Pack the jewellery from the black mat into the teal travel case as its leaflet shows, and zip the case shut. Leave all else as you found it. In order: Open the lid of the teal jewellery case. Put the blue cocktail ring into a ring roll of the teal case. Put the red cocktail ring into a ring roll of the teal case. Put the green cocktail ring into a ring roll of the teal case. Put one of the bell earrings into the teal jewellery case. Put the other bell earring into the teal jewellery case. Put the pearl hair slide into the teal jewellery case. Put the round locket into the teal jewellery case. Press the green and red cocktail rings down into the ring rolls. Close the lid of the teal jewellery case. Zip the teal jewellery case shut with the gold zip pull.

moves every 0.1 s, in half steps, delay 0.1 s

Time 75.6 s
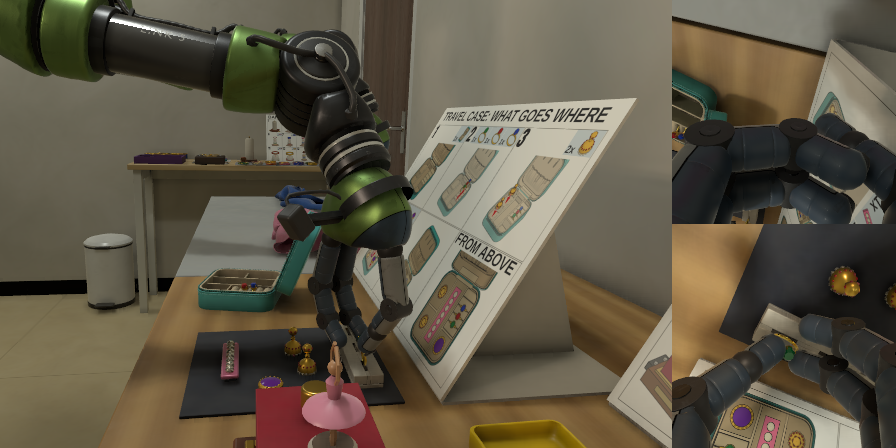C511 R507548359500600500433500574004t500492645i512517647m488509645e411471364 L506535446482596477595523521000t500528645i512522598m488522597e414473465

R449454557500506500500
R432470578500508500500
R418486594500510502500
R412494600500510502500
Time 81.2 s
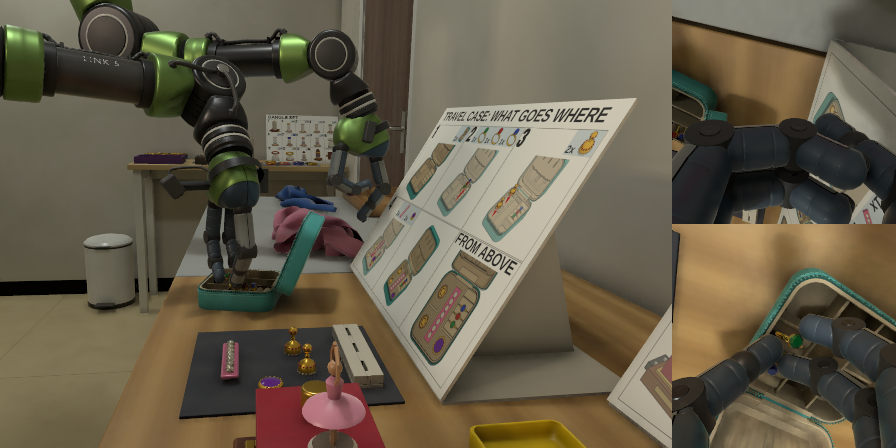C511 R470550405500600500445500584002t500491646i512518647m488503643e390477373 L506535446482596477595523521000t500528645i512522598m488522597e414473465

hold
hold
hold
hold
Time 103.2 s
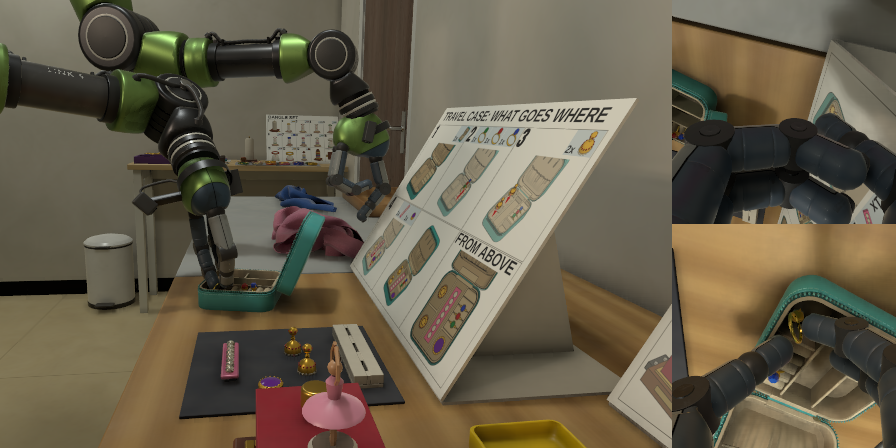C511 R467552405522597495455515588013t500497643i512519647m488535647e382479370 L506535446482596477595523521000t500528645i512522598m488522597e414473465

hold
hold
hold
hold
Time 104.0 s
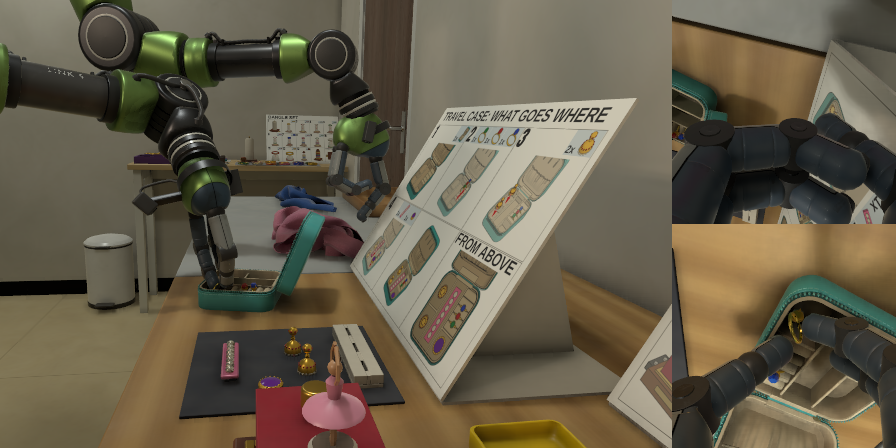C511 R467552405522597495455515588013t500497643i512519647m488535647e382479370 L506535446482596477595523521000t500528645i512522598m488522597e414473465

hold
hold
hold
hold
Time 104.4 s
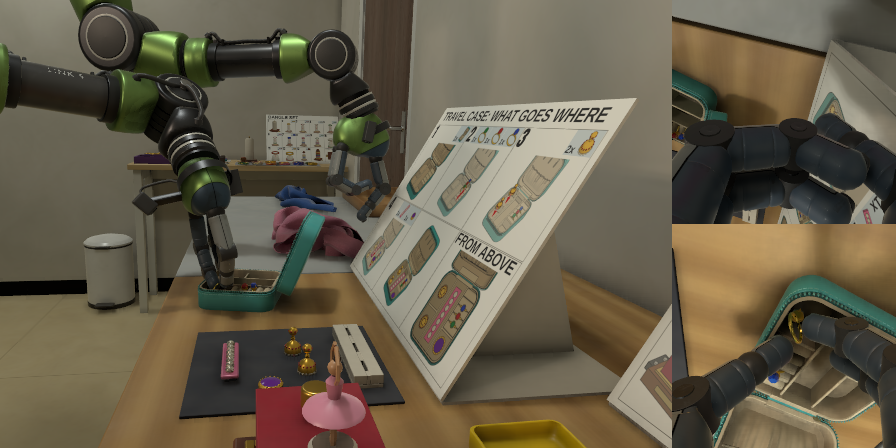C511 R467552405522597495455515588013t500497643i512519647m488535647e382479370 L506535446482596477595523521000t500528645i512522598m488522597e414473465

hold
hold
hold
hold
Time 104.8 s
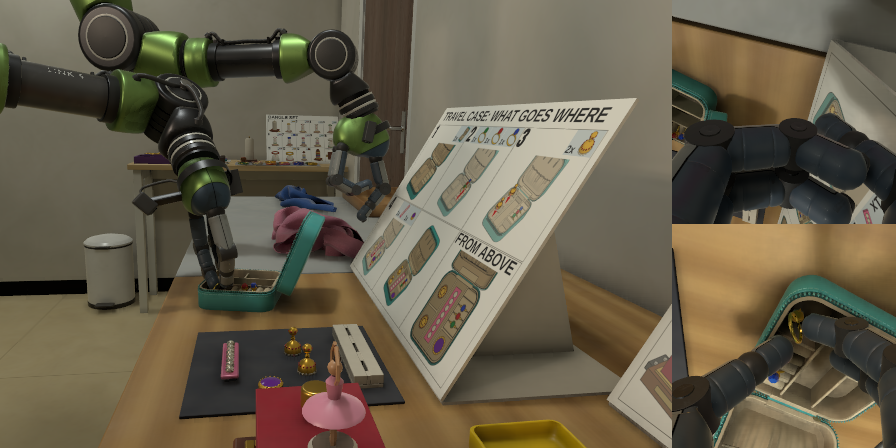C511 R467552405522597495455515588013t500497643i512519647m488535647e382479370 L506535446482596477595523521000t500528645i512522598m488522597e414473465

hold
Ri500497501
hold
hold
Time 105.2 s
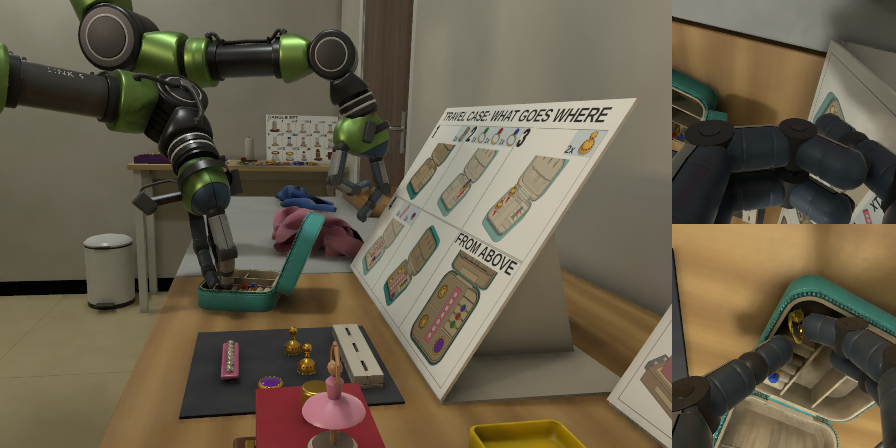C511 R467552405522597495455515588013t500497643i512519647m488535647e382479370 L506535446482596477595523521000t500528645i512522598m488522597e414473465

Ri500497500
Ri500496500
Ri500496500
Ri500496500
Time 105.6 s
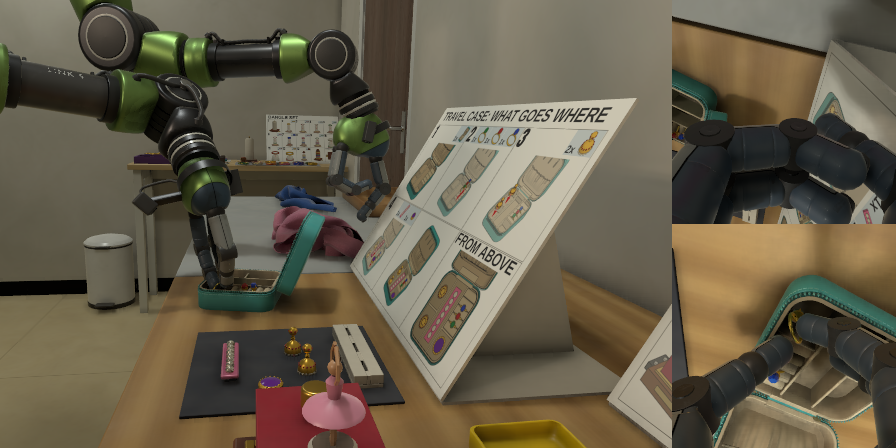C511 R467552405522597495455515588011t500497643i512515648m488535647e382479370 L506535446482596477595523521000t500528645i512522598m488522597e414473465

Ri500495499
Ri500495499
hold
hold
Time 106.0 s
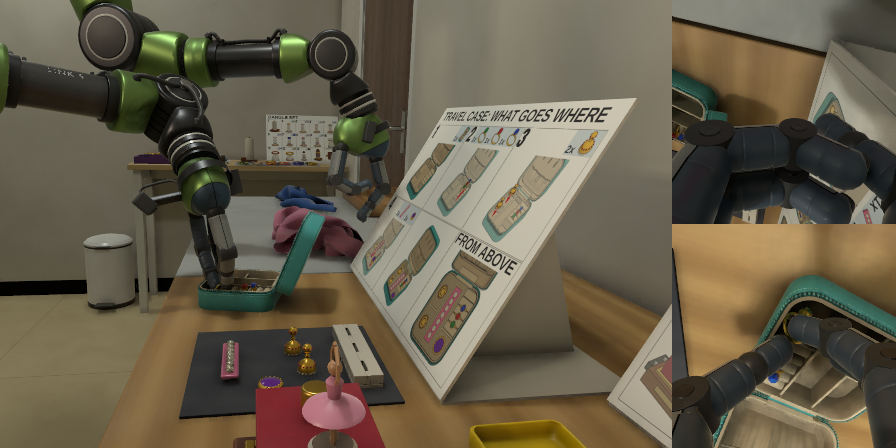C511 R467552405522597495455515588009t500497643i512510647m488535647e382479370 L506535446482596477595523521000t500528645i512522598m488522597e414473465

Ri500497499
Ri500496499
Ri500495498
Rt500501499i500495498
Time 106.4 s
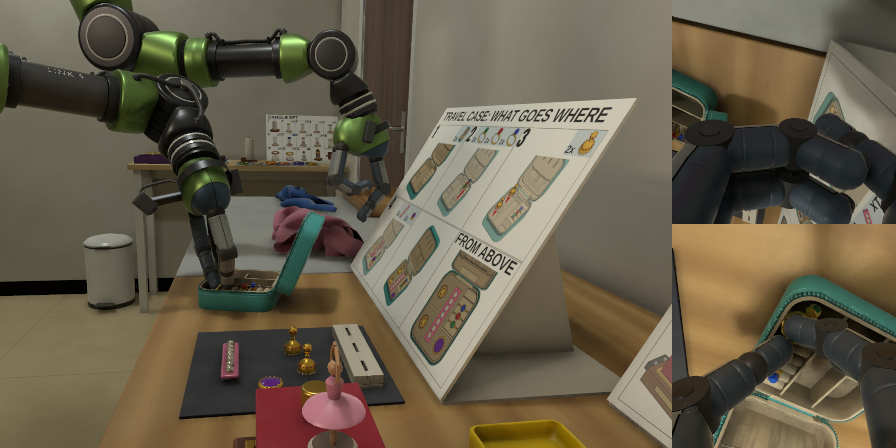C511 R467552405522597495455515588008t500497643i512508647m488535647e382479370 L506535446482596477595523521000t500528645i512522598m488522597e414473465

hold
Rt500502499
Ri500497499
hold
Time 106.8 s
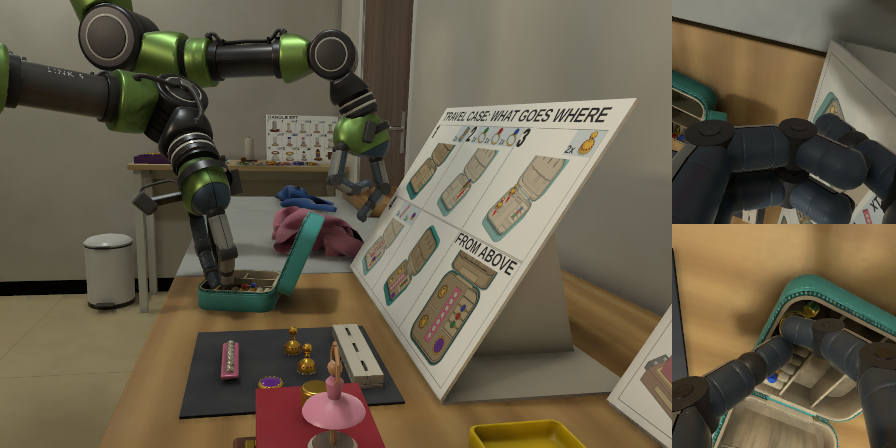C511 R467552405522597495455515588007t500497642i512507646m488535647e382479370 L506535446482596477595523521000t500528645i512522598m488522597e414473465

hold
hold
hold
hold
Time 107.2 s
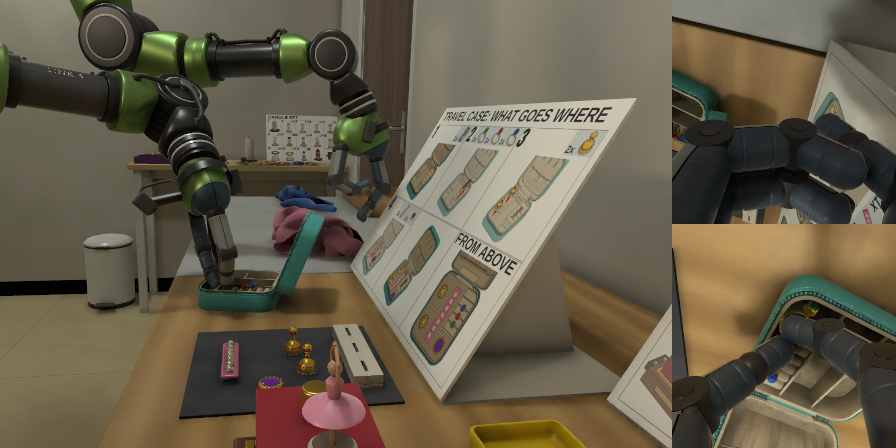C511 R467552405522597495455515588007t500497642i512507647m488535647e382479370 L506535446482596477595523521000t500528645i512522598m488522597e414473465

hold
hold
hold
hold
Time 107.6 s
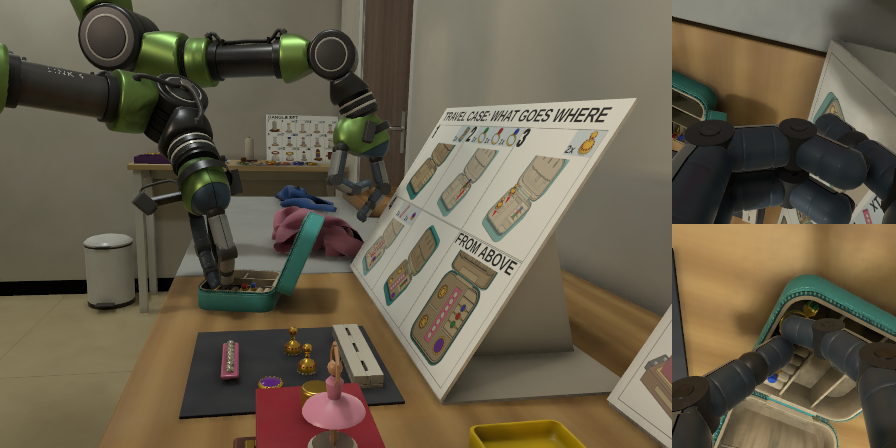C511 R467552405522597495455515588007t500497642i512507647m488535647e382479370 L506535446482596477595523521000t500528645i512522598m488522597e414473465

hold
hold
hold
hold
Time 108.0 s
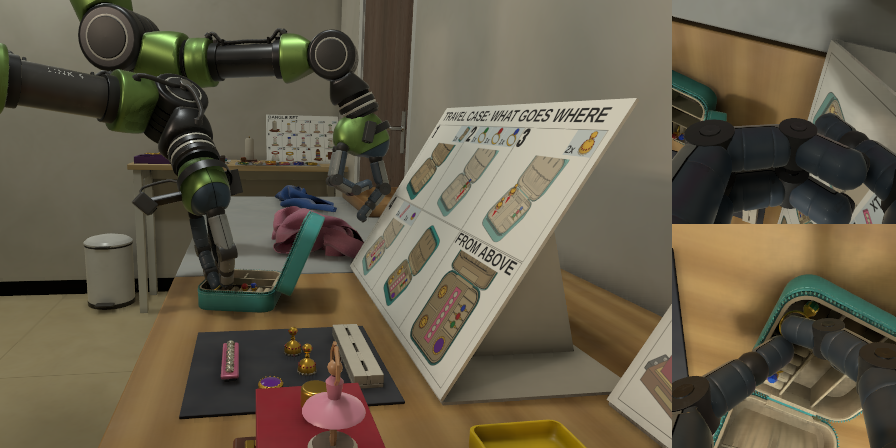C511 R467552405522597495455515588007t500497642i512507647m488535647e382479370 L506535446482596477595523521000t500528645i512522598m488522597e414473465

hold
hold
hold
hold
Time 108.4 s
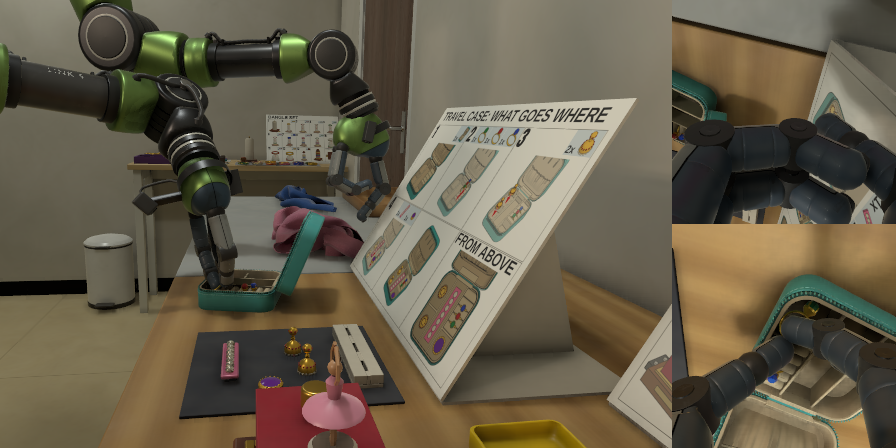C511 R467552405522597495455515588007t500497642i512507647m488535647e382479370 L506535446482596477595523521000t500528645i512522598m488522597e414473465

hold
hold
hold
hold
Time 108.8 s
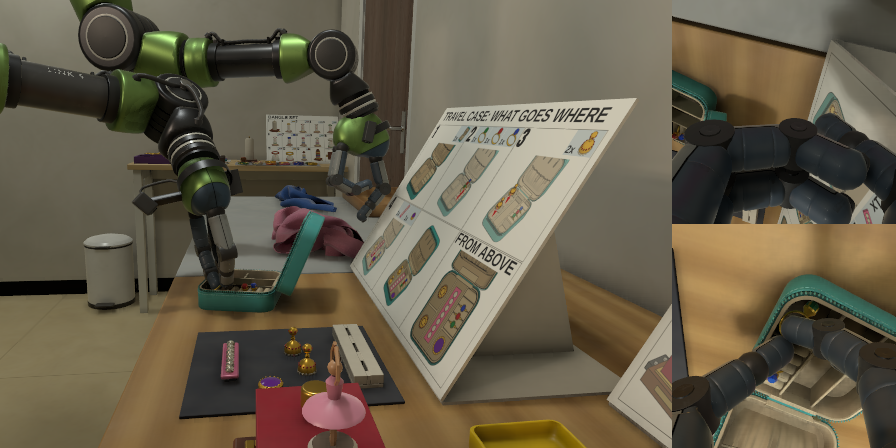C511 R467552405522597495455515588007t500497642i512507647m488535647e382479370 L506535446482596477595523521000t500528645i512522598m488522597e414473465

hold
hold
hold
hold
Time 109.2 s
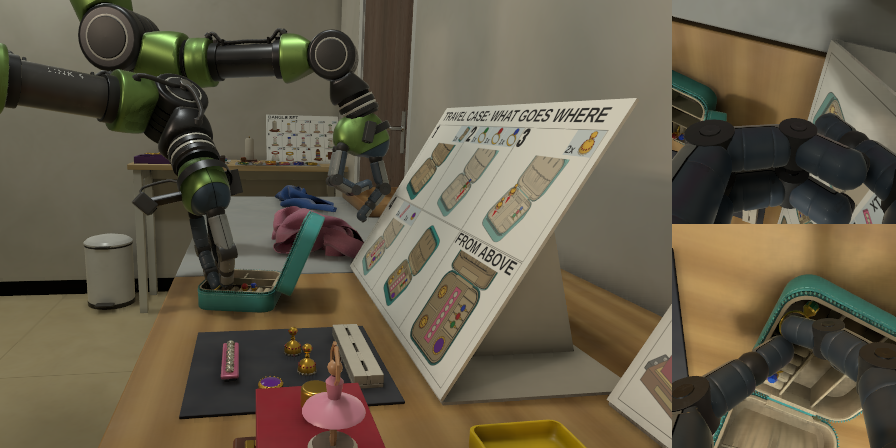C511 R467552405522597495455515588007t500497642i512507646m488535647e382479370 L506535446482596477595523521000t500528645i512522598m488522597e414473465

hold
hold
hold
hold
